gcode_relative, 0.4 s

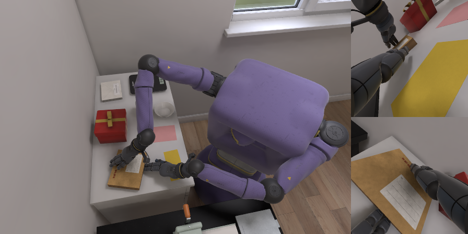R 571 -394 817, -6 8 -100, 62 -78 -10, 27, tips 51 88 63, 26 130 84, 7 130 84. L 518 -254 783, 9 -23 -97, -42 87 -24, 25, tips 51 -88 63, 26 -129 86, 7 -129 86. Camera 834 -4 1721, -52 -33 -79, -56 83 3

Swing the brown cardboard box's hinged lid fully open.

T1 G91 G1 X0.0 Y0.1 Z0.0 A0.0 B0.0 C0.0 S12.2
T2 G91 G1 X-3.6 Y-5.2 Z2.7 A-3.8 B8.1 C-0.4 S26.4
T2 M100 (middle) 0.0 -2.2 -1.6
